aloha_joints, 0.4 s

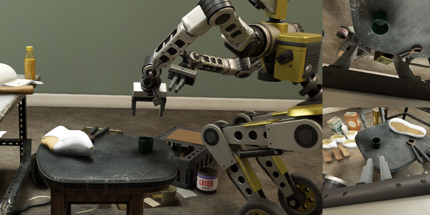R joints 54 10 -70 91 -86 50 -57, 350 190 549, -23 86 -45, 92 34 18, 16. L joints 28 120 -70 118 144 -31 -81, 277 437 511, 36 -36 -86, 71 70 0, 86. Torso joints 16. Camera -723 1635 932, 60 -76 -25, -78 -63 5
[0.491, 2.090, -1.219, 2.059, 2.509, -0.543, -1.408, 0.78, 0.937, 0.170, -1.225, 1.592, -1.498, 0.872, -0.998, 0.15, 0.016]

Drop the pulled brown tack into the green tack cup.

done
